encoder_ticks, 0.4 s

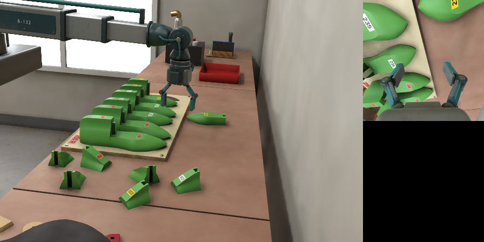R joints 2 88 113 113 0 -88 -80, 737 -25 81, 0 0 -100, 98 -21 0, 88. Torso joints 623. Camera 907 -1310 493, -11 94 -33, 99 14 5
2071,3049,113,113,2047,1049,1139,88,623

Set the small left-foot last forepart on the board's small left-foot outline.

2052,3048,122,122,2048,1050,927,88,623
